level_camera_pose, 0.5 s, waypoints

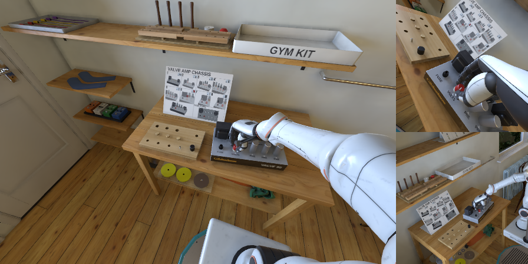R 188 585 452, -1 100 3, -25 -3 97, 17, tips 21 45 176, 33 83 178, 9 84 177, -14 62 79, -31 60 72. Base. Head 19 47. Camera 680, 0 73 68, 100 0 0
R547646363499600503475497597017t500500500i500500500m500500500r500500500l500500500 B500500500 E500500

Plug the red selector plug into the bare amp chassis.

R547646363499600503475497597002t503525492i498487495m500489495l501500500
